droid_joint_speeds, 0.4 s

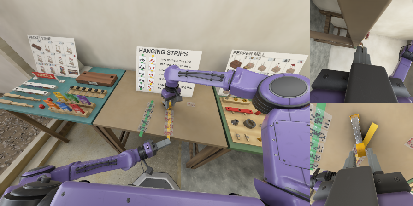R joints 114 16 60 82 -34 -91 51, 528 -58 819, -6 -3 -100, 52 -86 0, 32. L joints 12 51 110 131 -88 12 20, 323 -49 762, 44 -90 0, 1 0 100, 2. Torso joints 594. Base. Camera 127 5 1306, 64 4 -76, 7 -100 0

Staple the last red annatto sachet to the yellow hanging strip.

[0.07, -0.09, 0.07, -0.23, 0.21, -0.25, 0.00, 0.66, 0.01, 0.00, 0.00, 0.01, 0.04, 0.00, -0.04, 1.00, -0.002, 0.000, 0.000, 0.000]
